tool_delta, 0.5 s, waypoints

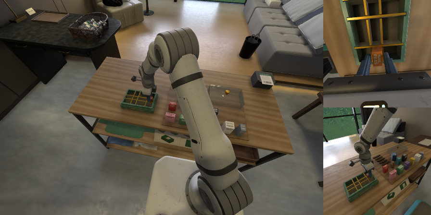R -76 694 561, 0 100 0, 20 0 98, 30. Base. Camera 769, 0 82 57, 100 0 0

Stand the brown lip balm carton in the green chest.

R480499470500500500511 B500500500
